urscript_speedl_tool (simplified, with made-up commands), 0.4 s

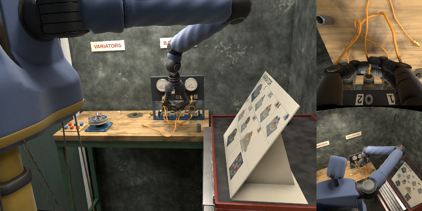R 68 485 1466, 3 96 26, -98 -3 22, 0, tips 0 -11 160, 15 6 161, -15 14 161. Base. Camera 579, -2 30 95, 100 7 0

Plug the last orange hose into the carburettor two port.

speedl(in_tool([0.012, -0.011, 0.130, -0.28, 0.19, 0.03]), a=5)
rq_move(255)
set_thumb([0.000, 0.009, -0.009])
set_index([0.000, -0.007, -0.006])
set_middle([0.000, -0.009, -0.006])
set_base([0.000, 0.000, 0.000])
